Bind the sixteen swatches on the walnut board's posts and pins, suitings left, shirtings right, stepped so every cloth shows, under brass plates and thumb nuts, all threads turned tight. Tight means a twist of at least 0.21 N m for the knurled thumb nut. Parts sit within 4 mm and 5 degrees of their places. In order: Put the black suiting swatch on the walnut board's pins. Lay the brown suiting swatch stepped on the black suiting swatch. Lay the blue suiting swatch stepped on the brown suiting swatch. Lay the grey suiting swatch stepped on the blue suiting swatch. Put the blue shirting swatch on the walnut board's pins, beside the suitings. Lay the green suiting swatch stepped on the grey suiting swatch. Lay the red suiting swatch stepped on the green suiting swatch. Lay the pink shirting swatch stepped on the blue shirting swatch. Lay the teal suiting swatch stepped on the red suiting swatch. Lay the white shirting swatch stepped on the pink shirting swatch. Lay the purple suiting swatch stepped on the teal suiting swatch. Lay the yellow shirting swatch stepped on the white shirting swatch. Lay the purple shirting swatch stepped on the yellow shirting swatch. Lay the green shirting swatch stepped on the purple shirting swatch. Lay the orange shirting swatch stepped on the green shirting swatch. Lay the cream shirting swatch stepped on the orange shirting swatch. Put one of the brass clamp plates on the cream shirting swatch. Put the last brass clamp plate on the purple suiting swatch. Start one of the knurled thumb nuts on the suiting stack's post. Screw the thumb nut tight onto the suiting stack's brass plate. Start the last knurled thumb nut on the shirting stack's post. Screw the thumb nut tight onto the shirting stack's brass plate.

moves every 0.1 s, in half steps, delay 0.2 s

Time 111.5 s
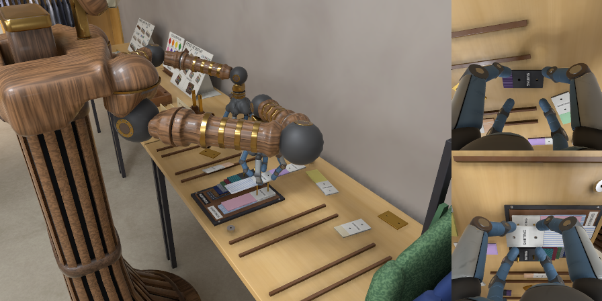C529 R524704566500600500404500528068t500456678i544497678m497544678r457503678e539615464 L506716683500600499542501591092t500556679i556500679m500444679r444500679e405625706

hold
hold
L500498497
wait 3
R497502498498500499500 L500514497
R495504496 L502528497
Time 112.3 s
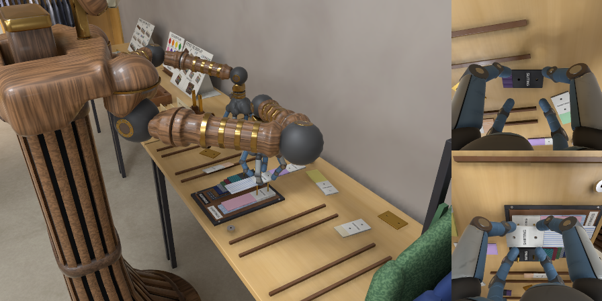C529 R525704566500600500404500528068t500456678i544497678m497544678r457503678e539615464 L506716683500600500541500591092t500556679i556500679m500444679r444500679e406625706

R495508496 L501534498
R497510498 L501534498
R498508499 L498528499
R498506499 L498520499501502498500e509510495
R496506499 Le508502496
